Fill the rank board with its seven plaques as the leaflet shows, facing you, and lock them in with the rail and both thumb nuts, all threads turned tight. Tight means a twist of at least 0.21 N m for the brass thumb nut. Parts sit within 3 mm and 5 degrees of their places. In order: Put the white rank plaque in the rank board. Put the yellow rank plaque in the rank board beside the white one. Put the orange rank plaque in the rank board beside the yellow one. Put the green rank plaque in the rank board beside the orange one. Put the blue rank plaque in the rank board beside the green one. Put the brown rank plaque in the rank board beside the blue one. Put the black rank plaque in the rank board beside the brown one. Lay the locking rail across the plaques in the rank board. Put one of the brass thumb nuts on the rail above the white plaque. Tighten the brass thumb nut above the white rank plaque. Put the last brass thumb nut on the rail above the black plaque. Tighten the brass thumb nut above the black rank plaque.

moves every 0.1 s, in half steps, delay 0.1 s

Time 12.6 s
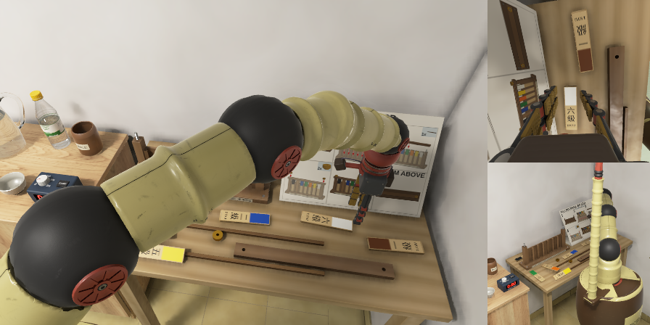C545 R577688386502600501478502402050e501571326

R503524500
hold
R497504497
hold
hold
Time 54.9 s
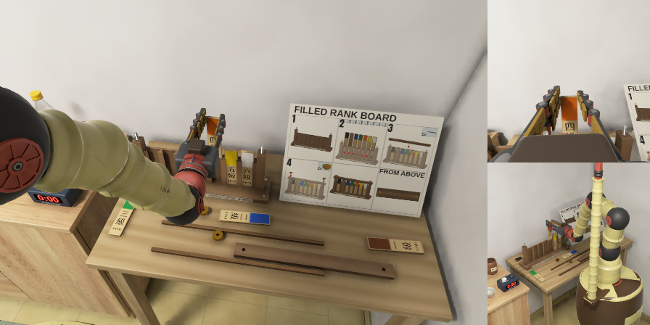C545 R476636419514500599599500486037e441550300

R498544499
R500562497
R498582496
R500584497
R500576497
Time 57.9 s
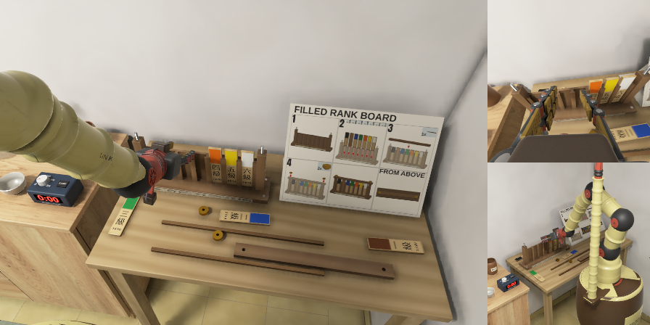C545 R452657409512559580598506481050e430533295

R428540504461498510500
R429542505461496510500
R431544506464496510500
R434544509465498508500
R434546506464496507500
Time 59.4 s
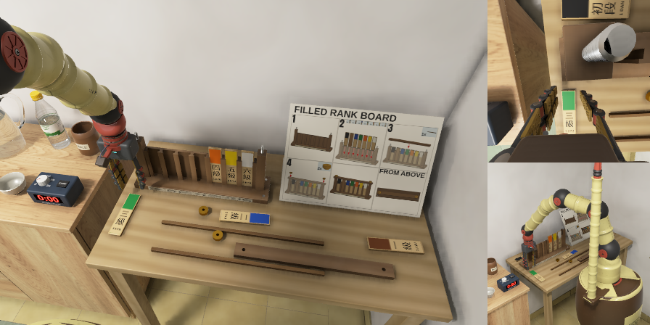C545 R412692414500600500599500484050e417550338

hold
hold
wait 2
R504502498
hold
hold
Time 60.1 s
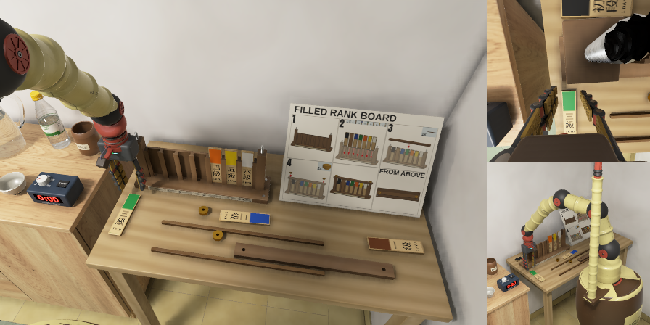C545 R412693414500600500599500484050e417551339

hold
R501508498
R500516497
R500528497
R498534499
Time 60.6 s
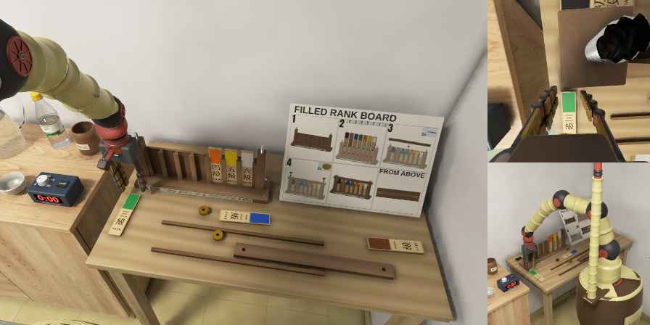C545 R412695413500600500599500484050e417552340

R500534497
R501526498500500500476
R503518497
R501510498
hold
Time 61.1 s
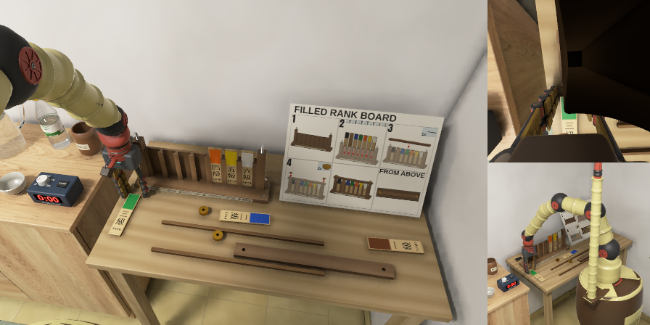C545 R412702413500600499599500484050e416556343

hold
hold
hold
hold
hold
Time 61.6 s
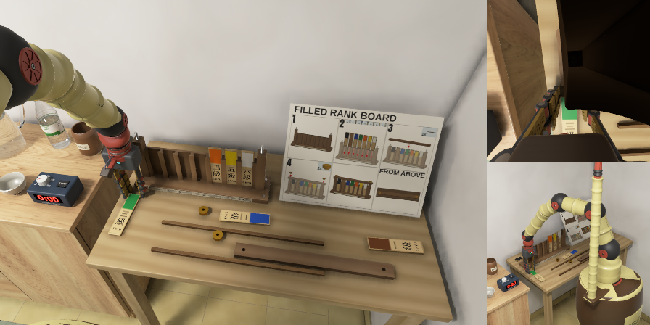C545 R412702413500600500599500484037e416557343

R501492498
R503478500503502500500
R503448500506502499500
R506424499510500500500
R512404502517500501500
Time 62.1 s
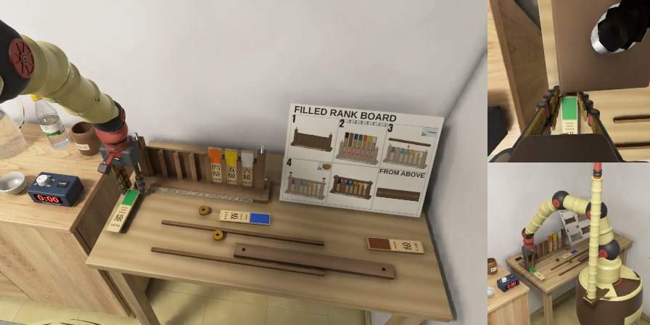C545 R412695414500600503599500484037e416553340

R519398502524500502500
R526398503531502499500
R530404501534502499500
R536412500537504499500
R543422501537504499500
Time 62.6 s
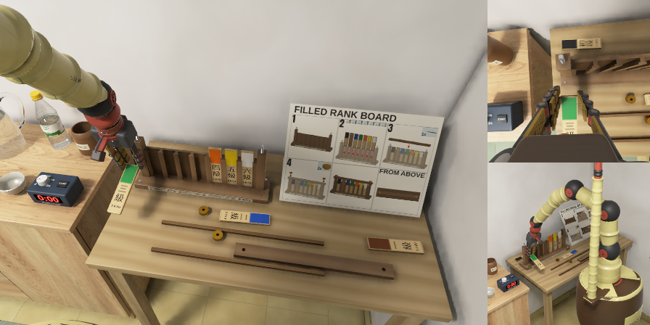C545 R418668415500596529598505483037e419533320

R547430499537504496500
R549438496535504495500
R549448493533504494500
R549456490532504495500
R544462489529502495500
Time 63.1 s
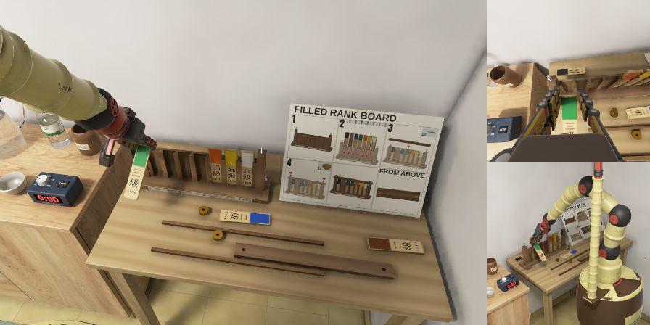C545 R430651414504581558598508482037e423524300

R544468489528502494500
R546472488529502493500
R551470485532502492500
R555470480535502492500
R555472480536502490500
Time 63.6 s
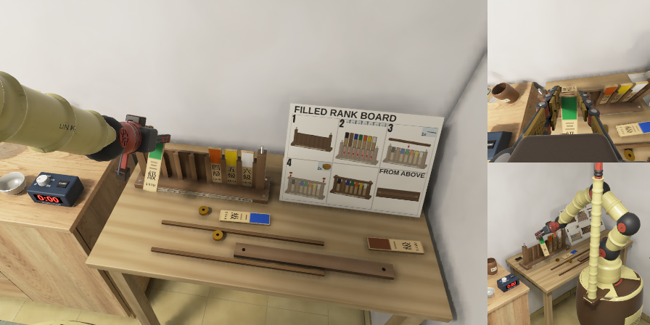C545 R442642411509562578598508483037e424528284

R555476480537504489500
R552478480537504489500e508518493
R548482482537502489500e513514513
R543484485537500489500
R538488487534500489500
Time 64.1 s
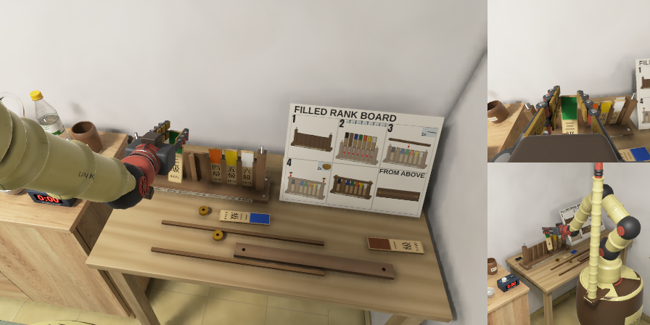C545 R455636407514532594599504484037e427532280

R530490491533500491500
R524492496530498491500
R519494502525498492500
R515496507521498493500
R511498512513500497500
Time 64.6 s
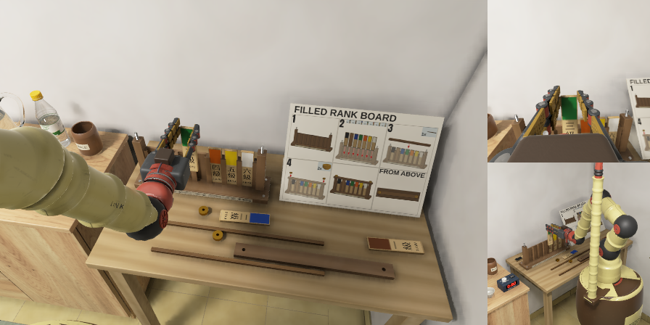C545 R461633406514505599599500486037e431541286

R507500516507500498500
R506500515
R504502511
hold
hold
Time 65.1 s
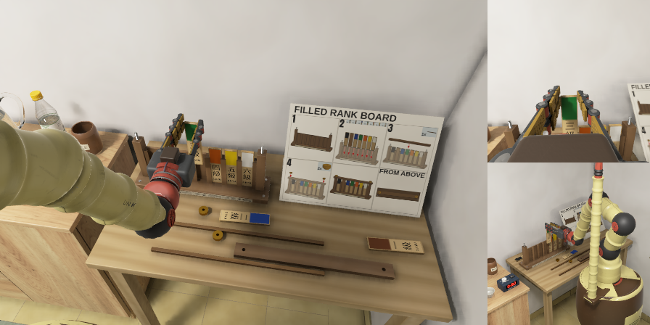C545 R463633410513500599599500487037e433545290

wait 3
R498502499
hold
hold
R500500497
hold
hold
R501500506
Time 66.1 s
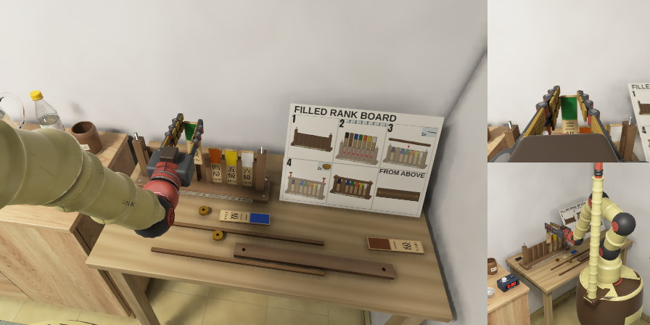C545 R463633410513501599599500487037e433545290

R502500514
R503500528
R504500537
R505502535
R505504529
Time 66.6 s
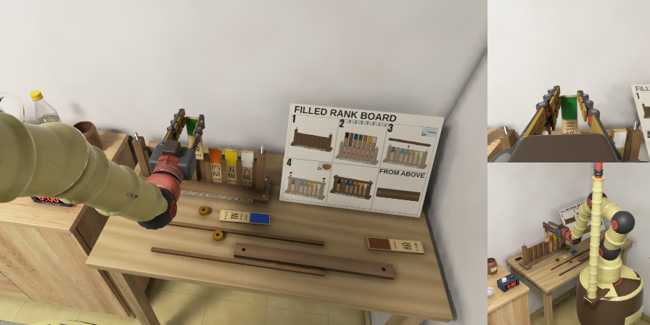C545 R463633415513500599599500487037e434547294

R503506518
R501506508
R500510500
R500512500
R501510498
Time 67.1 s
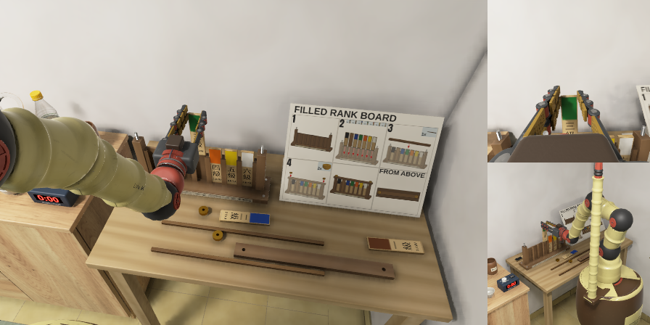C545 R464635420513501599599500487037e434549297

R500508497
R500504497
hold
hold
hold
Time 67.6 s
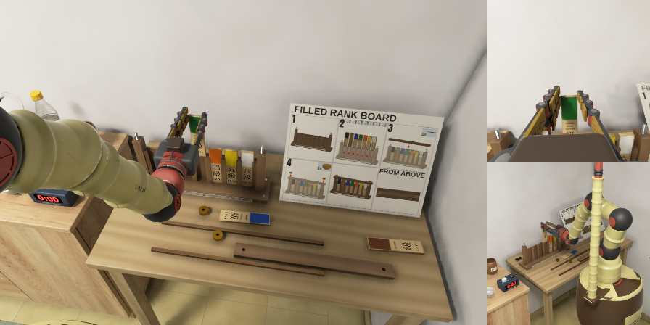C545 R464636421513501599599500487037e435550298

R500510497
R500522497
R500544497
R498562499
R498578499
R500584497
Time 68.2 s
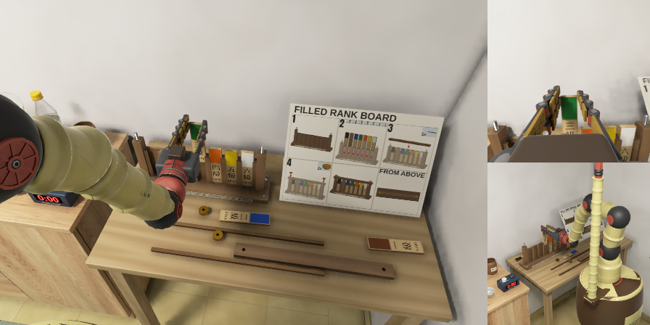C545 R464644421513501599599500487037e437554303

R501574496
R501558496
R500534497
R500518497498502499510
R500506497498500499507
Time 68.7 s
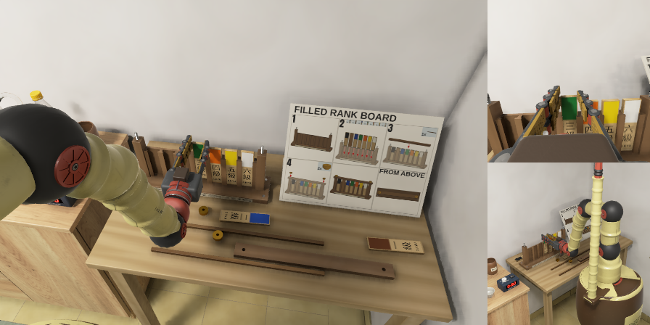C545 R464661420513500599599500487037e440566313

R500502497500500500500
hold
hold
hold
hold
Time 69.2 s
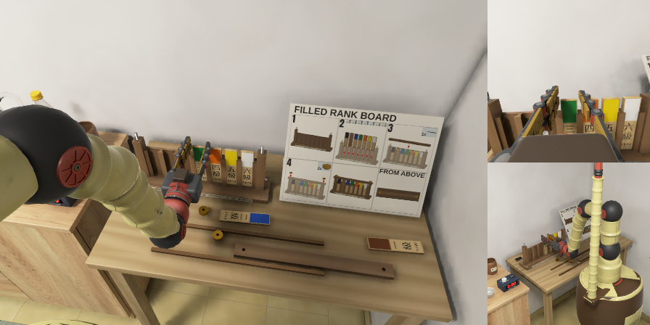C545 R464662420514500599599500486044e440567314

hold
R501498493
R500492487499500502506
R501484480493502505500
R504480475487504510500
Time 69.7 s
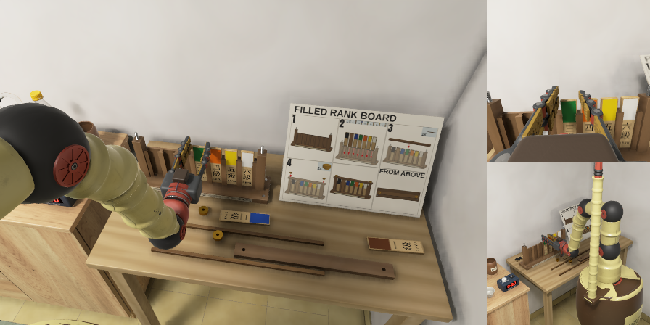C545 R464661419514501599599500486044e440565313

R510486478481508518500
R516494480477512522500
R522498482476514524500
R525502482476514524500
R531506481476514524500
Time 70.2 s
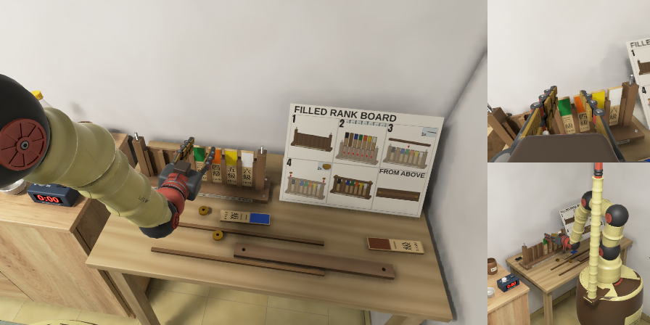C545 R468658413521523595596514476050e438551305

R532510479476516524500
R535510479477518525500
R538512479477520525500
R540516479478520524500
R540518479478520524500
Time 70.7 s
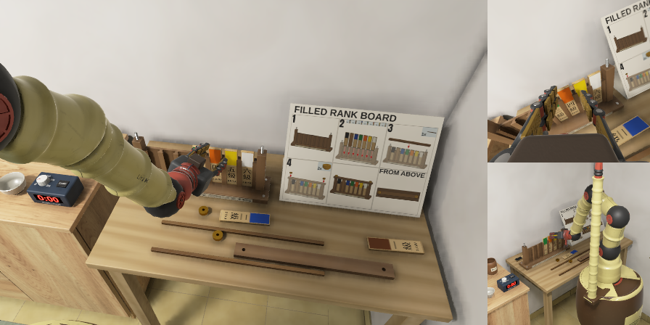C545 R477660409526547584586528457050e438540301

R543520478478522524500
R545518479478524524500
R542518480480524522500
R543520478480524522500
R542522477480524522500
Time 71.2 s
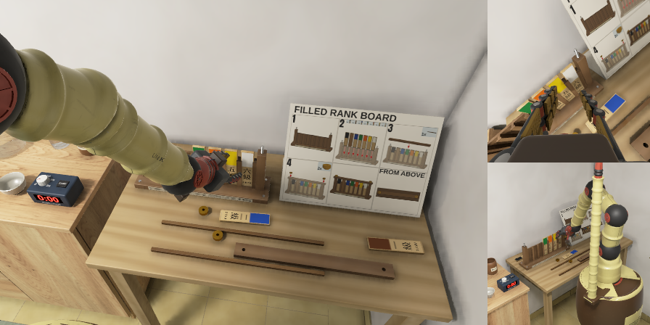C545 R488666404529568567569534436050e441535302

R543522478481524521500
R543522481481524521500
R542524480482526522500
R543524481482526522500
R543526478482526522500
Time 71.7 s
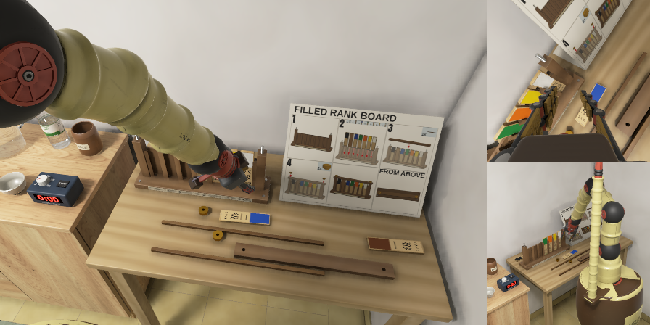C545 R499672399527584548545533417050e447534307

R542524480481524521500
R539526480481524521500
R537528483481526521500
R535530482481526521500
R531530484479524519500
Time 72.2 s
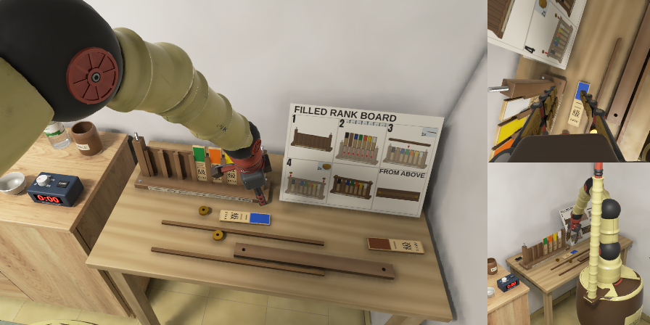C545 R510679394518595527518524405050e456538315

R528530484479522519500
R526532487478522518500
R522532489478520518500
R515536491482518516500
R511538493487514510500
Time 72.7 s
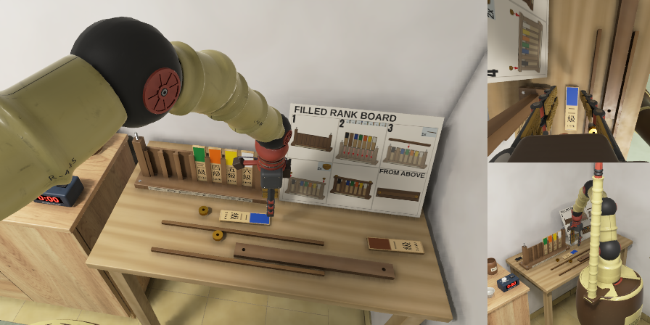C545 R517687391504600505496505400050e467548324

R505532494493506505500
R503520497499502502500
hold
hold
hold
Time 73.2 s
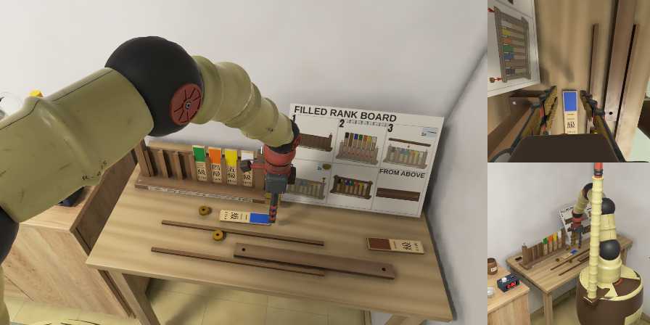C545 R518693390500600501491501400050e471554328

hold
hold
R496500499
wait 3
R498508499
R498518496
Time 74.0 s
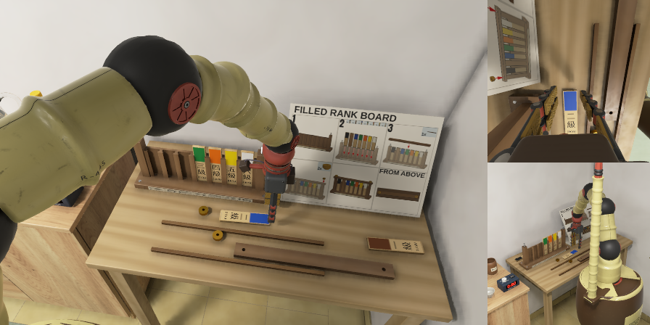C545 R518693391500600501491501400050e471554328

R497528495
R498534493
R498532496
R498528496500500500476
R498518499
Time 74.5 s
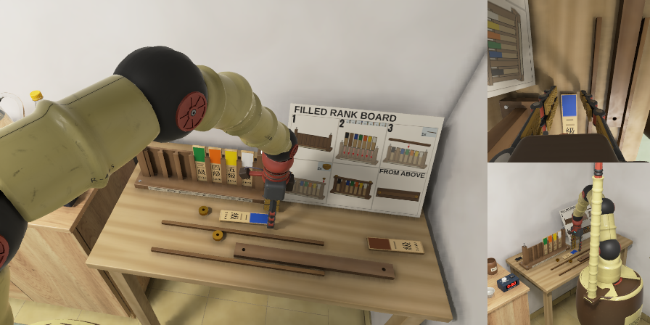C545 R518700390500600500491500400050e473558330

R498510499
hold
hold
hold
hold
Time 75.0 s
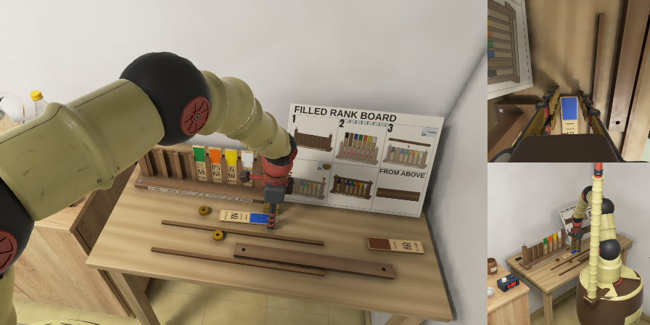C545 R518702390500600500491500400038e473560330

hold
hold
R498492499
R497478497501498498500
R494458501505494494500
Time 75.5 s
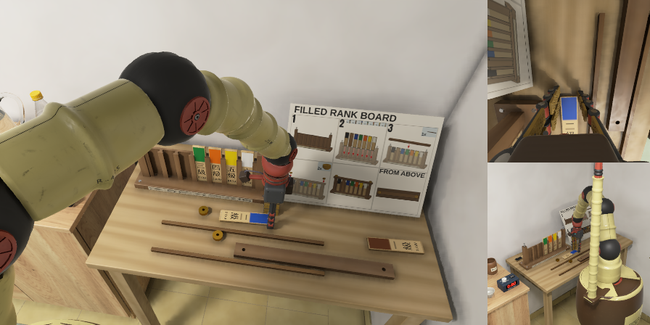C545 R518702390500600500491500400037e473559330

R489444504510490490500
R482438509517484485500e459450462
R478440511521480483500e451450456
R473444511521478481500e451452456
R470444515521476481500e453450460
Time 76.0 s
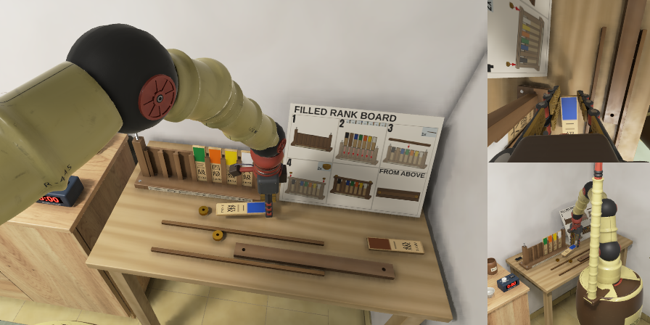C545 R515688391509599513503512401037e464548322

R463450514519474482500e453456462
R462452516521474481500e453460460
R457452515519476479500e453464460
R453454514519476479500e454468461
R452452515519476479500e456472459
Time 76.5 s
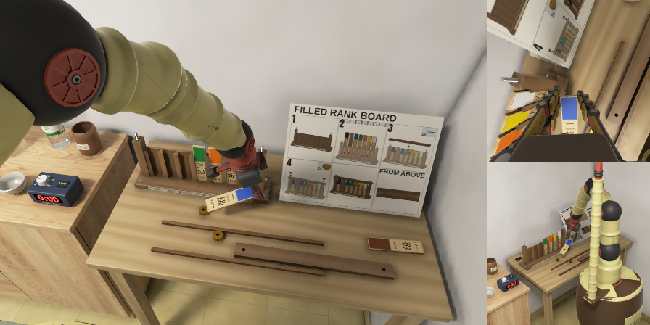C545 R505674396522591534529527408037e452536311

R452456515519474479500
R449458513519474479500
R447458511519474479500
R443460510519476479500
R442460512519476479500
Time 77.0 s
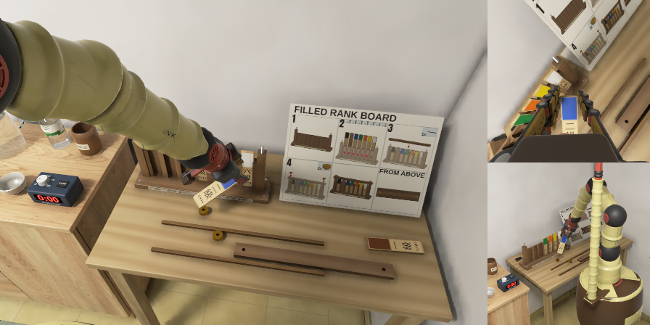C545 R493662399528578555555534423037e441530300

R443462510520476478500
R443462508520476478500
R444462506520476478500
R444464506520476478500
R445466507522476476500
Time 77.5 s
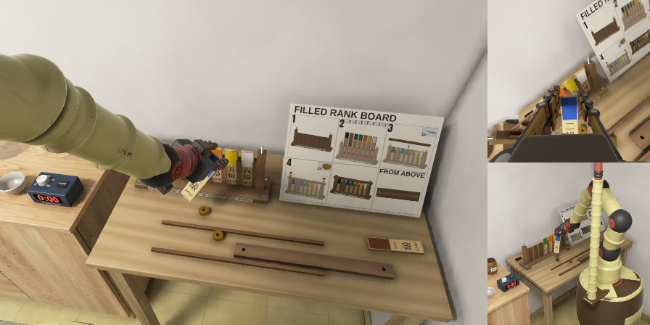C545 R478651402529561574576532443037e433528291

R447468506522478476500
R448468504523480478500
R451468504523480478500
R452472502524480476500
R456474503524482476500
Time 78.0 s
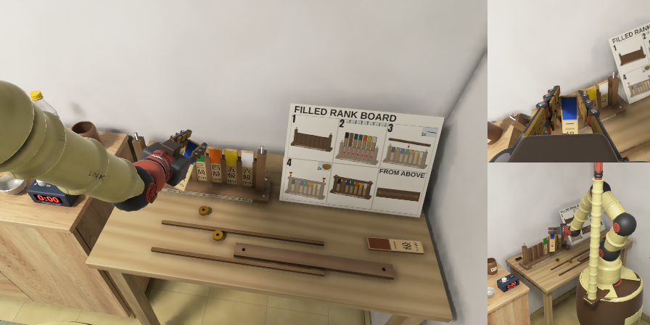C545 R464642404524539589591523465037e429530286

R461476507524484476500
R465478508524486476500
R471484507525488479500
R477488507522490482500
R484490510518492484500
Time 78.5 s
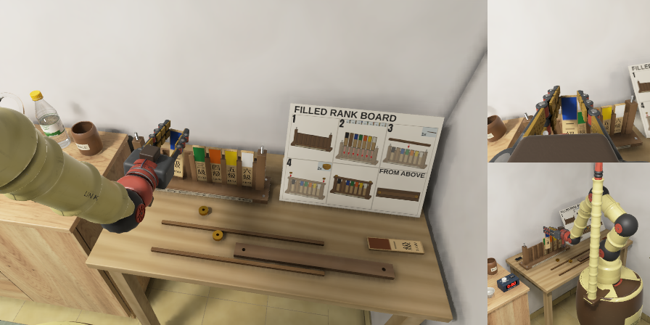C545 R453635406517514597598508481037e428536288

R490492512514494486500
R495494516510496490500
R496498517
R500498516
R501500508500500500500
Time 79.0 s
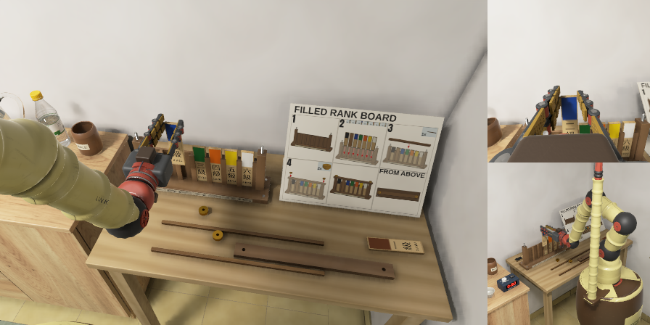C545 R451633410514501599599500486037e429542293

R500502503
Re510482542
R501500498
Re506488528
R500500497503500500500
